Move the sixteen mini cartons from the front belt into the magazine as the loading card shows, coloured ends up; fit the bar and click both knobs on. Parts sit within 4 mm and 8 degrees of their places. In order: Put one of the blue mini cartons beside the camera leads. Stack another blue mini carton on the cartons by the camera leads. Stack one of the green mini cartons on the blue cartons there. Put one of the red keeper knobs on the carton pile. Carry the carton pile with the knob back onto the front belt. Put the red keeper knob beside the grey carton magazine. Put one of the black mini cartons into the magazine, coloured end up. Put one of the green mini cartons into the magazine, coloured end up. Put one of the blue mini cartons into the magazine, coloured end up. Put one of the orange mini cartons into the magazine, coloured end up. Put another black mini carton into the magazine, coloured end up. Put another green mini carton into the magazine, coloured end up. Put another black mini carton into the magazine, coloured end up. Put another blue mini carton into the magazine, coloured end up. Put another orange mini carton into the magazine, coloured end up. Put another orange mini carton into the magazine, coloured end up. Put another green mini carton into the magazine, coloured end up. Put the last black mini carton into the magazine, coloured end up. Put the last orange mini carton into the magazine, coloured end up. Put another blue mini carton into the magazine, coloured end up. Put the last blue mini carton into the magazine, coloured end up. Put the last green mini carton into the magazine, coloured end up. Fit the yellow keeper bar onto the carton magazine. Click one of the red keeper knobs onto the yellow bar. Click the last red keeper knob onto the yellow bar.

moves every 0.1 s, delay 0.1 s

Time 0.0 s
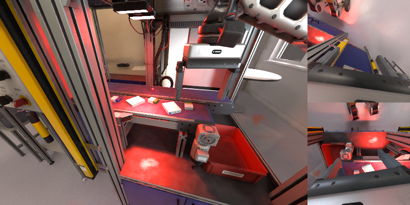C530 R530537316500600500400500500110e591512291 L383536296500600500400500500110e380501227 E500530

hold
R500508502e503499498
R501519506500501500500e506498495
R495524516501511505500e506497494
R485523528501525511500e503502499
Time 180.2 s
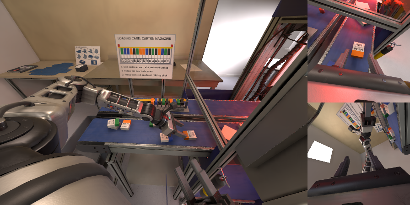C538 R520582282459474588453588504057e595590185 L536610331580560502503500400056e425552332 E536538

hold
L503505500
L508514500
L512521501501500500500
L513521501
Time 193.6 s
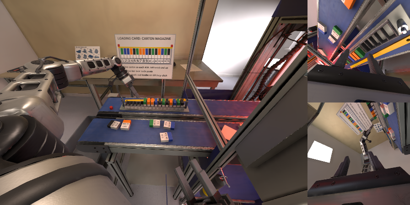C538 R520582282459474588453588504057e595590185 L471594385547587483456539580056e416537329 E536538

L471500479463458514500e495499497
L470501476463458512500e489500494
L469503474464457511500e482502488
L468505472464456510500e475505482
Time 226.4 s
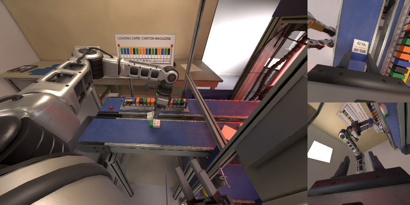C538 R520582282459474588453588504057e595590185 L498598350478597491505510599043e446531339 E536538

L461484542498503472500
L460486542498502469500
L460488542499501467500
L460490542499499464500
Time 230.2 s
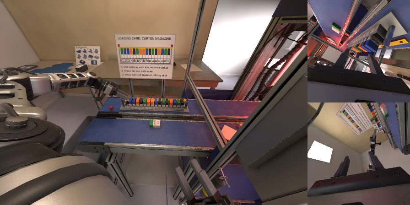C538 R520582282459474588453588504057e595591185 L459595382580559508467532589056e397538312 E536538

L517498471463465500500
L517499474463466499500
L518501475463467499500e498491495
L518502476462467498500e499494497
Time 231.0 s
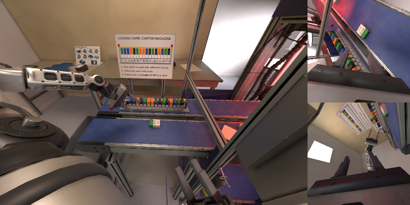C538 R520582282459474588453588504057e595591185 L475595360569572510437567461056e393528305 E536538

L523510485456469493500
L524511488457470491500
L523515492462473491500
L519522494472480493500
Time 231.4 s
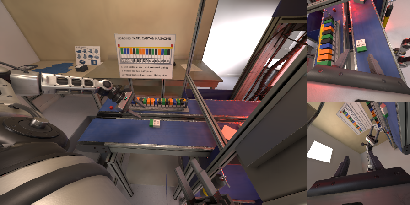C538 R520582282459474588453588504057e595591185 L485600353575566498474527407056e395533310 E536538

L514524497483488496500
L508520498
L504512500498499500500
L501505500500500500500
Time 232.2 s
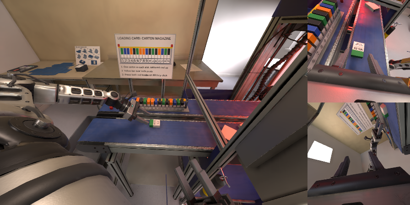C538 R520582282459474588453588504057e595591185 L491610351580560495494500400056e399542314 E536538

L512519500
L514523500
L511519500
L506512499
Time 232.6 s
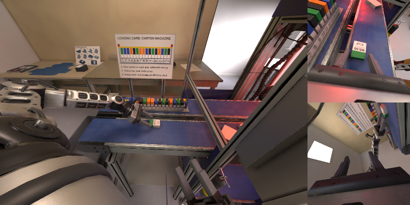C538 R520582282459474588453588504057e595590185 L496617351580560495494500400056e401548316 E536538

hold
L500500501
L500499501500499500484
hold
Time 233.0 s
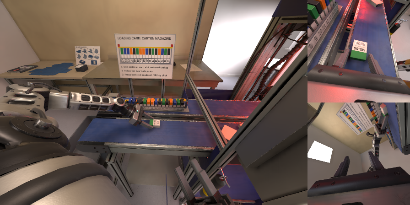C538 R520582282459474588453588504057e595591185 L497619351580560495494500400054e403550316 E536538

L500500500
hold
L500500500500501500495
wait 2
L500487500
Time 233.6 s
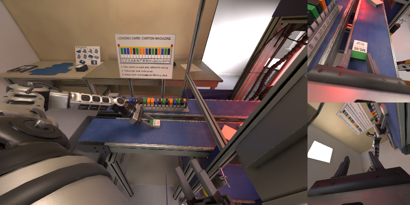C538 R520582282459474588453588504057e595591185 L497619351580560495494500400043e403550316 E536538

L500474501502501500500
L497465508509511499500
L494464514517522498500
L490468521525532497500
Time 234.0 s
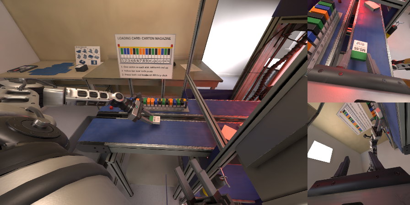C538 R520582282459474588453588504057e595591185 L496610353580560494488505401043e401546316 E536538

L486474524531538497500
L483479525533540497500
L481481525534539497500
L479483524535539496500
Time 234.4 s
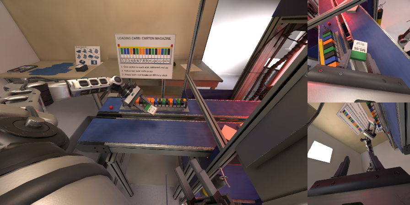C538 R520582282459474588453588504057e595591185 L491598362575563479444544430043e405549319 E536538

L478485523535539496500
L476487523535539497500
L474488523536538497500
L472489522537537495500
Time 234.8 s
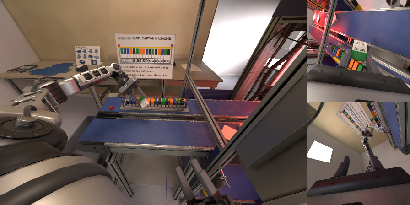C538 R520582282459474588453588504057e595591185 L481591372564572474425567499043e411551324 E536538

L470491521537537495500
L469492521537537495500
L468493521537537494500e494491497
L467493520537536494500
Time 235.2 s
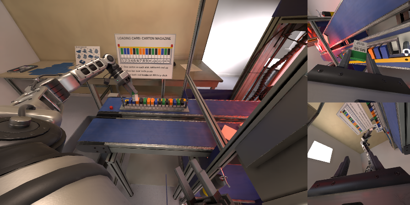C538 R520582282459474588453588504057e595591185 L469587382557580482450552569043e412550324 E536538

L468495518536534494500
L474505514530528494500
L481513511522521495500
L490516506512512498500
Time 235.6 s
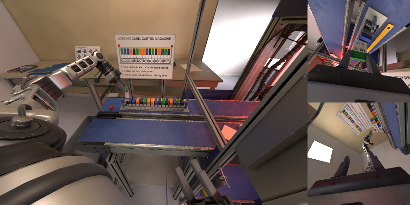C538 R520583282459474588453588504057e595591185 L456586389559581494495511599043e408547322 E536538

L497513502
L500508500
hold
hold
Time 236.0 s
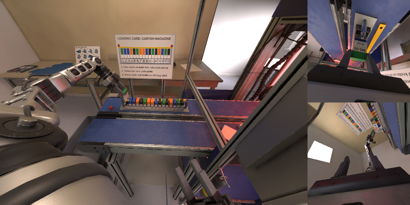C538 R520583282459474588453588504057e595590185 L453592391560580497505500600043e408549321 E536538

hold
L501511500
L501522500
L501526500
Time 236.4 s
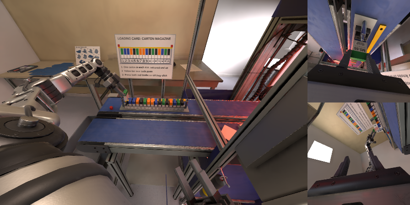C538 R520583282459474588453588504057e595591185 L453595391560580497505500600043e408549322 E536538

L500524501
L500521500
L500518500
L500515500
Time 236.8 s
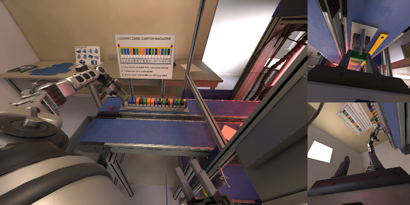C538 R520583282459474588453588504057e595591185 L453605391560580497505500600043e409553322 E536538

L500514500
hold
L500503500
hold
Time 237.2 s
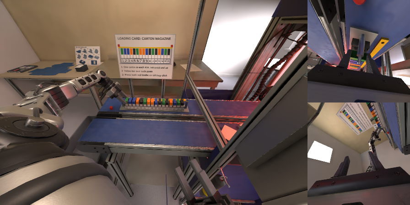C538 R520583282459474588453588504057e595591185 L453609391560580497505500600043e410555322 E536538

hold
L500500500500500500514
L500500500500500500513
hold
L500500500
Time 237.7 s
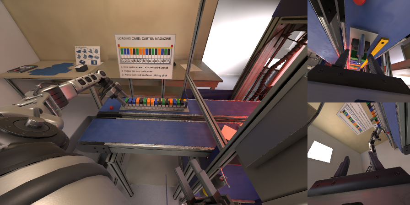C538 R520583282459474588453588504057e595591185 L453609391560580497505500600056e410555322 E536538

L498493500
L495482500
L486470501498498504500
L474462500493496511500
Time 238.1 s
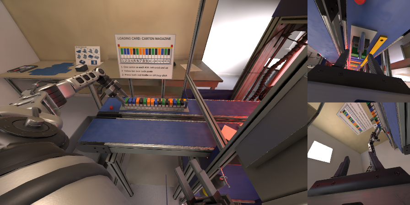C538 R520583282459474588453588504057e595591185 L452604391560580497505500600056e409554322 E536538

L461463497489492517500
L449471491488487521500
L443480484491483520500
L444486477497481514500
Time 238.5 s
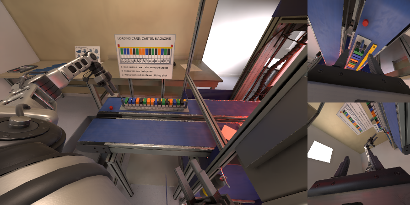C538 R520583282459474588453588504057e595591185 L434590388539592492488514598056e408546322 E536538

L449491474504481506484e457453454
L454494472509482501500e463445446
L463496475510484498500e475452449
L474498481509488497500
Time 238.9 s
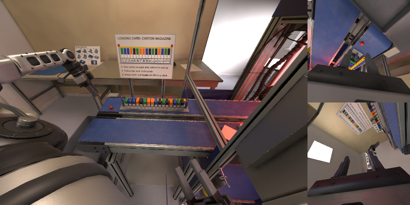C538 R520582282459474588453588504057e595590185 L413587378531595508461506592040e393528305 E536538

L485500489506493497500
L493500495503497498500
hold
hold
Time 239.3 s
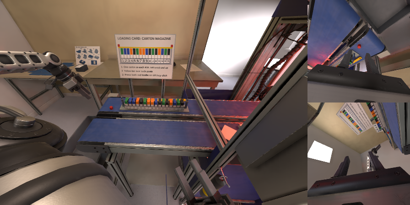C538 R520583282459474588453588504057e595591185 L407586373533593518452500588040e388519293 E536538

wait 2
B500500498
B500500497
B500500495
B500500494
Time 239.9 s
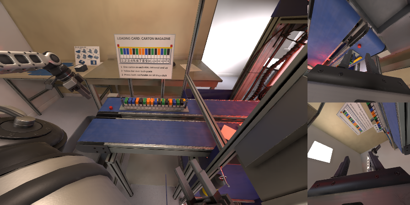C538 R520583282459474588453588504057e595591185 L407586373533593518453500588040e388519293 E536538

B501500492
B501500491
B501500489
B501500488
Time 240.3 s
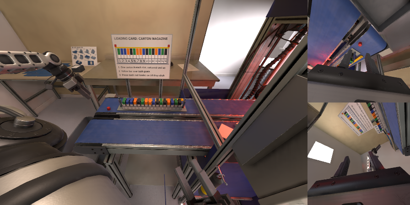C538 R520583282459474588453588504057e595591185 L407586373533593518453500588040e388519293 E536538

B501500487
B501500486
B501500484
B502500483
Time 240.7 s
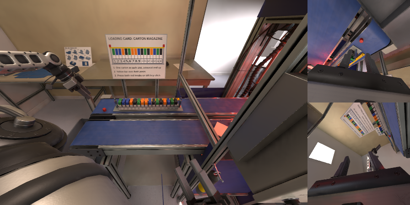C538 R520583282459474588453588504057e595591185 L407586373533593518453500588040e388519293 E536538

B502500483
B502500483
B501500483
L500500500 B501500482
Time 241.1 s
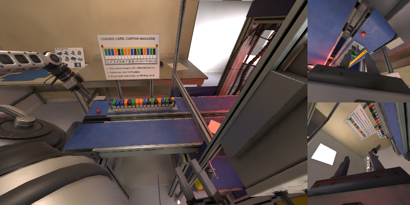C538 R520583282459474588453588504057e595591185 L407586373533593518453500588040e388519293 E536538

B502500482
B502500482
B502500482
B501500483
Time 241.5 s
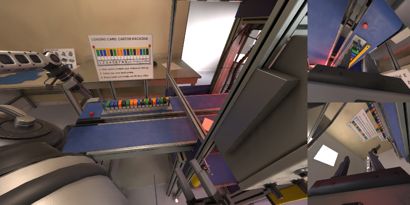C538 R520583282459474588453588504057e595591185 L407586373533593518453500588040e388519293 E536538

B501500484
B502500484
B502500484
B501500485
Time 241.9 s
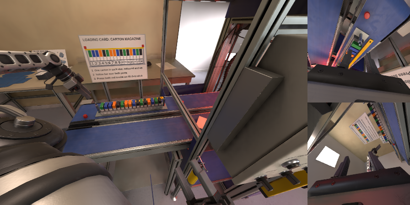C538 R520582282459474588453588504057e595591185 L407586373533593518453500588040e388520293 E536538

B501500487
B501500488
B501500490
B501500491
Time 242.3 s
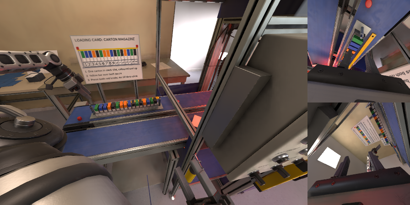C538 R520583282459474588453588504057e595591185 L407586373533593518453500588040e388519293 E536538

B501500492
B501500493
B500500495
hold
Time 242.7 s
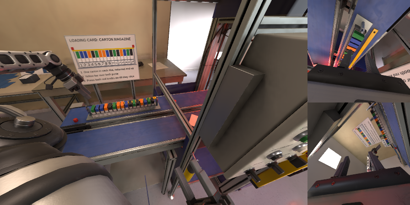C538 R520583282459474588453588504057e595591185 L407586373533593518453500588040e388519293 E536538

hold
hold
hold
hold
hold
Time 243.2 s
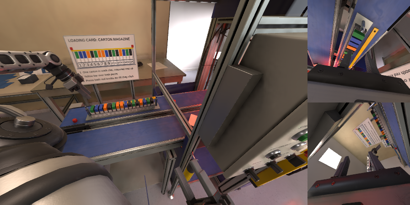C538 R520583282459474588453588504057e595591185 L407586373533593518453500588040e388519293 E536538

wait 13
L512501504501499500500
L525504509501498500500
L536510517501499501500
L542517524501502501500
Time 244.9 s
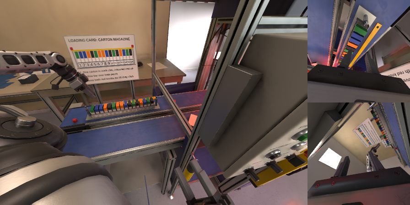C538 R520583282459474588453588504057e595591185 L414588376533593519451499587040e389520295 E536538

L545522529501505500500
L543525532500506500500
L540528533499507500500
L538529533499508500500
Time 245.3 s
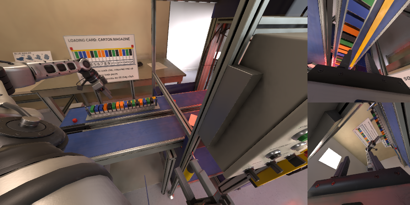C538 R520583282459474588453588504057e595591185 L432597389534593517458499591040e394532308 E536538

L534530530500509500500
L527529525500508500500
L515525515
L505518506
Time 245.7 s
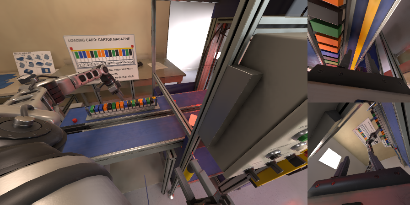C538 R520583282459474588453588504057e595591185 L446610400536593511469500595040e409550322 E536538

L499510501
hold
hold
hold
L500508500500501500500
